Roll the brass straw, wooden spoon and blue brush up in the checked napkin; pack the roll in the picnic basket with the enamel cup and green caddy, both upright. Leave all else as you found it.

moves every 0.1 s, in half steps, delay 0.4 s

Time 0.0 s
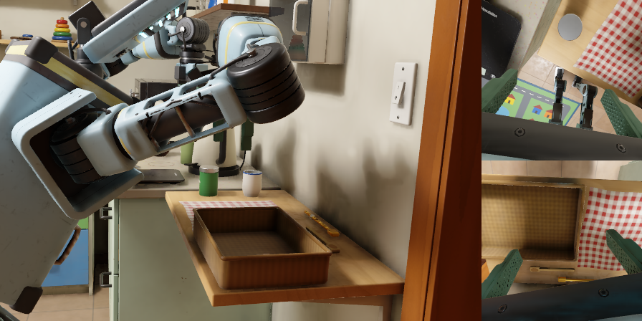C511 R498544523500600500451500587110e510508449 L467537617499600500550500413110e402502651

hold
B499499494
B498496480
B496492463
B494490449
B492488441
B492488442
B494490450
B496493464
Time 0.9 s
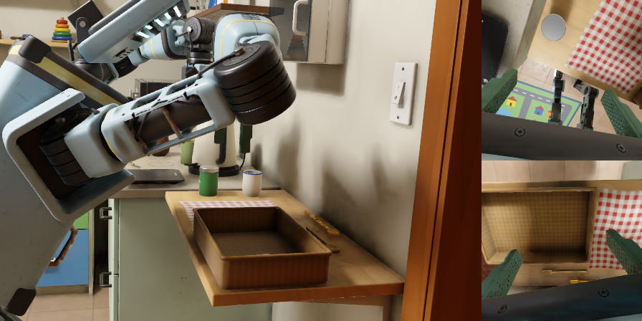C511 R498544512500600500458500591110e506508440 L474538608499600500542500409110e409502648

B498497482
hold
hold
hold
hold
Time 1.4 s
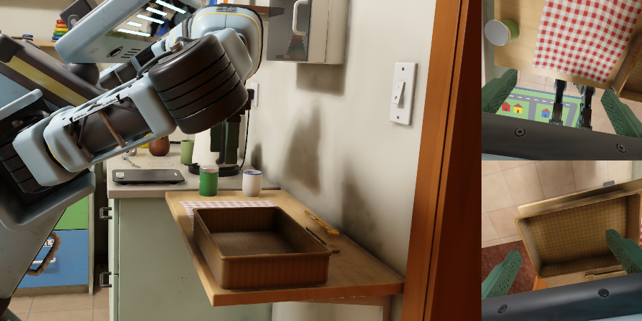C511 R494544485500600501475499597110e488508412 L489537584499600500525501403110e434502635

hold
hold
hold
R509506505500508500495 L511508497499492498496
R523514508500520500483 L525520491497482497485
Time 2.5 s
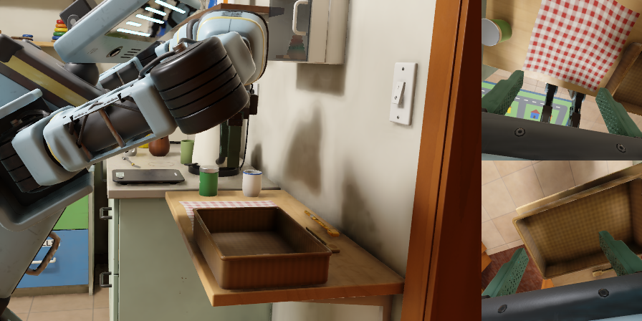C511 R499547488500600500490500599093e489509413 L494542583502600498539498408095e437504633

R561536525498556499500 L570556478493448488500
R562536524498556499487 L570556478493448488488e534514468
R560536523498556501500 L571556476493446488500
R559538525498556501487 L571554476493446488488
R559538525498556499500 L571556476493446488500
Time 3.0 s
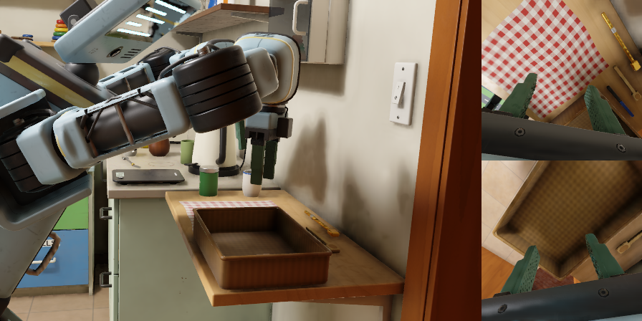C511 R514556493497600498537503593061e494510422 L511555577512599497574489434063e447508627

R558538522498554499490 L569556478493446488489
R554540521498550499500e514512546 L566554479493448488500
R548544520498542499500 L562548480495452488496
R534554514498528499500 L547538486496464491500
R517560507500514500500 L530524490497478495500
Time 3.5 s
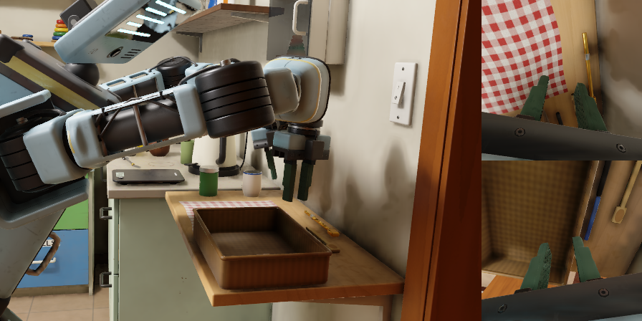C511 R532567501494600498583506555029e499515434 L532573570525597501596476484034e458514616

R508548502 L514510496499488498500
R504530501 L504502499
R500514500
R500504500
hold
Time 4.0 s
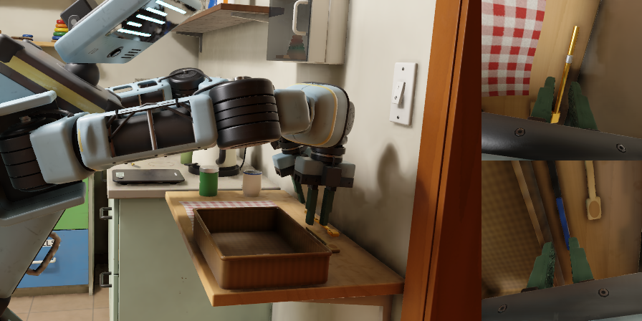C511 R543579505493600498596507526020e503521443 L546584566531595508593468520019e466521604

R500500500
R500502500499500502500 L500502500
R503512497498500508500 L504508501
R504526495496500513500 L509518505500502500500
R502536494496500513500 L515530506
R499540496497500510500 L517538507
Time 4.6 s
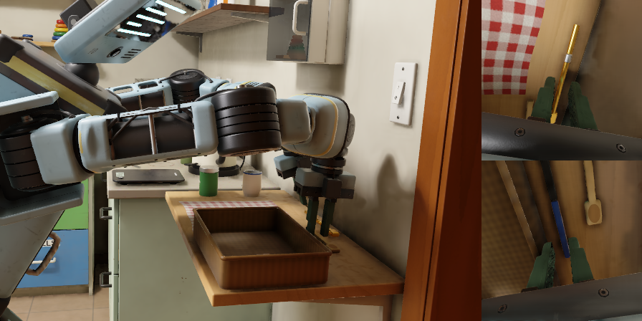C511 R544585505493600499597507525020e503523443 L547585566531595508592468524019e466521603

R499534498498500506500 L515536504
R498524499 L512532503
R498512499 L508524502
L506516502
L504508501
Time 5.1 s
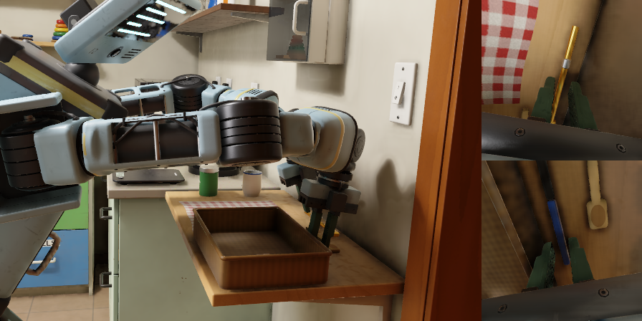C511 R544592504484599496596517525020e505528447 L550591567531595508592468523019e468525602

hold
R500502500500500500497
hold
hold
hold
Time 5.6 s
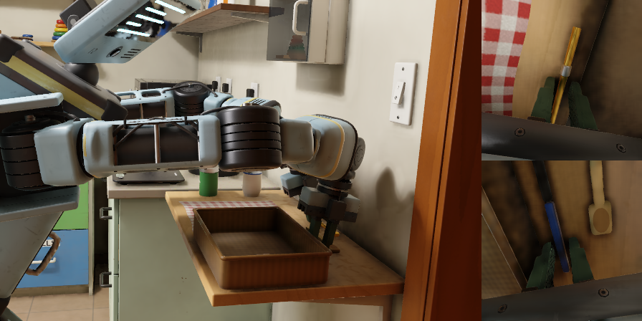C511 R544595504483599496595517525020e505530447 L552596568531595508592468523019e469529600

hold
R500502500
R500502500500500500497 L502506501498502499497
hold
R500502500499500502497 L502504501500500500497
hold
R502502501500500500497 L502504501500500500497
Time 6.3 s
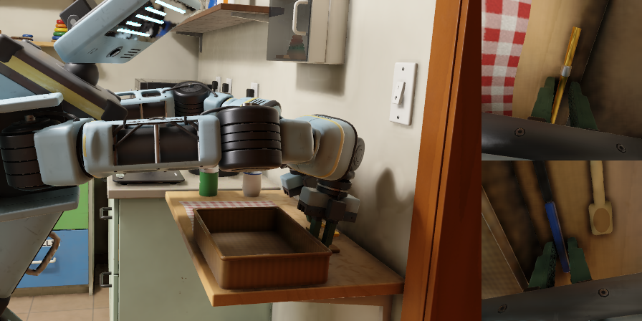C511 R544595504484599496595517525017e505530447 L552596568531595508592468523019e469529600

hold
L500504500501500498497
hold
hold
hold
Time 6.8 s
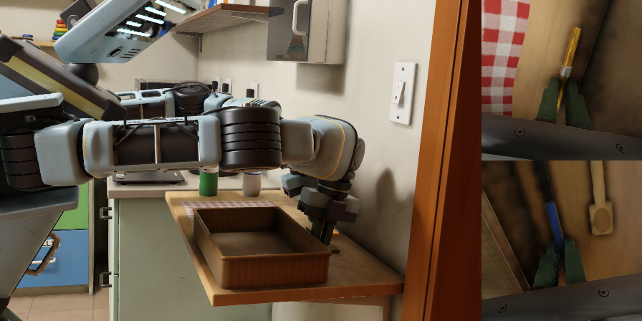C511 R544595504483598496595517525009e505530447 L552596568531595508592468522010e469529600

R502492501501500498500 L496492501499500502500
R502482501501500496500 L488480505
R499462502502500492500 L474468520498500506500
R496446505503500488500 L452468532497500510500e474466547
R493436510504502485500e489454480 L427478540496500513500e466464561
R486436515505502483500 L408488541497500518500
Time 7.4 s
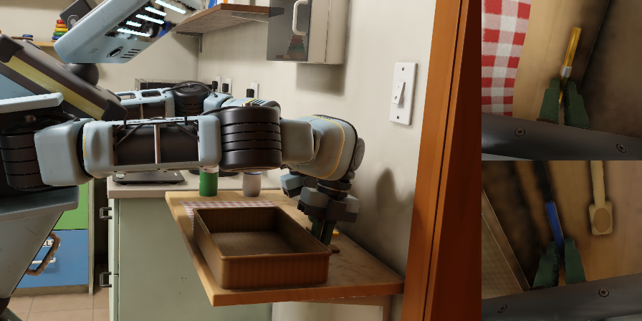C511 R544595504484599496595517525009e505530447 L551596568532595508592467522008e469529601

R475448522504502487500 L397494535497500520500
R465466530503502490500 L392496528495500519500
R456480538 L388496521495500519500
R449488540 L388496514497500520500
R444496536 L396502508497500518500e457488544
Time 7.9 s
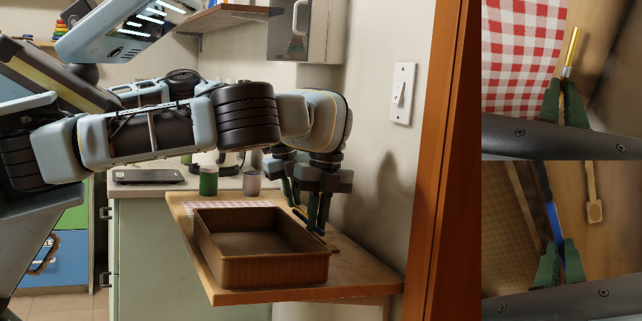C511 R542581506496600499597504524009e502520442 L536589576522597506595477523008e461521615

R445500534 L411508506498500516500e463492535
R445502532 L441520504499500512500e480502521
R450502532 L468530502
R462502523 L488528499499500504500
R475502514 L498520499
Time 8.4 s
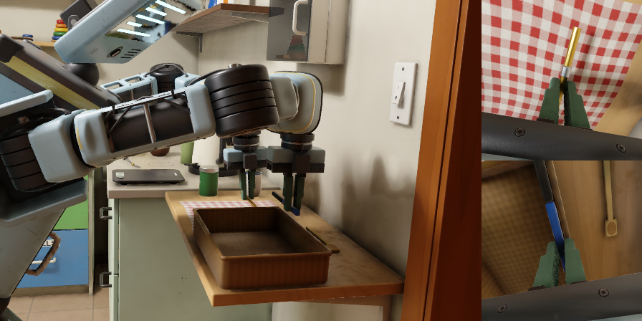C511 R530575516500600500597500523009e501515444 L506589581506600501597494524008e448517631

R488500505 L502510501
R498500501
hold
hold
L500500500500500500509
